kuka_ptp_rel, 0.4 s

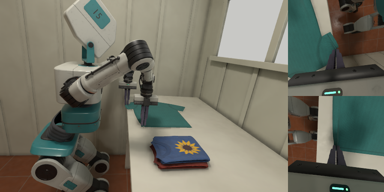R joints 130 24 -126 115 -60 63 -15, 381 -102 21, 0 0 -100, 100 -7 0, 4. L joints 114 61 -105 135 103 -87 -22, 315 224 21, 0 0 -100, -100 8 0, 5. Torso joints 205. Base. Camera 187 -900 434, 21 93 -29, 98 -20 9

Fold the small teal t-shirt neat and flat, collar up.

R: PTP_REL {A1 -1.13, A2 0.27, A3 0.71, A4 -2.65, A5 1.90, A6 1.96, A7 -2.72}
R: GRIP(0.0)
L: PTP_REL {A1 0.54, A2 -2.15, A3 1.29, A4 -4.61, A5 3.18, A6 -1.72, A7 -2.01}
L: GRIP(6.7)
